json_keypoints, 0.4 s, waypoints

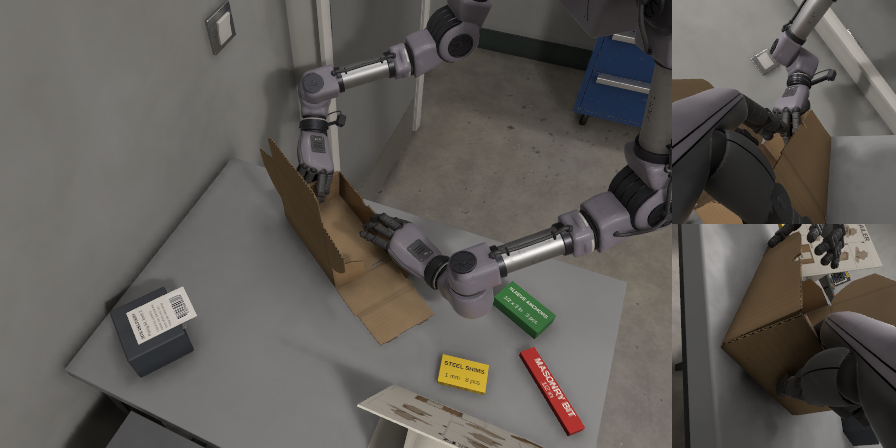R 495 -104 26, 43 23 -87, -17 97 18, 4, tips 15 57 121, 23 73 126, 5 78 124, -12 42 54, -28 40 51. L 361 104 60, 31 -59 -74, -34 66 -67, 96, tips 15 12 123, 26 -102 126, 5 -107 125, -16 -107 122, -40 -102 103. Base. Camera 582 775 1012, -10 -62 -78, -97 22 -5
{"right": {"points": [443.4, -131.5, 131.2, 496.8, -115.1, 24.4, 492.8, -92.0, 28.6], "thumb": [14.5, 57.1, 121.2], "index": [22.9, 73.5, 125.8], "middle": [5.0, 78.2, 123.8], "ring": [-11.7, 41.8, 53.8], "little": [-27.7, 40.0, 50.6]}, "left": {"points": [323.7, 175.3, 148.6, 341.5, 142.2, 20.7, 381.3, 66.0, 98.6], "thumb": [15.2, 12.3, 122.9], "index": [25.6, -101.9, 125.6], "middle": [5.0, -106.7, 125.4], "ring": [-16.1, -106.5, 122.0], "little": [-39.8, -102.3, 103.0]}, "base": [0.0, 0.0, 0.000]}

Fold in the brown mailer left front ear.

{"right": {"points": [437.8, -132.5, 119.3, 492.2, -116.3, 13.1, 488.4, -96.4, 16.2], "thumb": [21.0, 84.5, 103.9], "index": [20.8, 47.2, 118.8], "middle": [5.0, 68.6, 122.5], "ring": [-11.7, 43.1, 56.1], "little": [-27.6, 40.4, 51.4]}, "left": {"points": [380.0, 160.9, 148.5, 397.7, 128.0, 20.6, 437.6, 51.7, 98.3], "thumb": [14.8, 12.6, 123.2], "index": [26.3, -105.1, 124.3], "middle": [5.0, -106.2, 125.2], "ring": [-16.5, -106.7, 122.0], "little": [-39.6, -102.6, 103.3]}, "base": [0.1, 0.0, 0.000]}
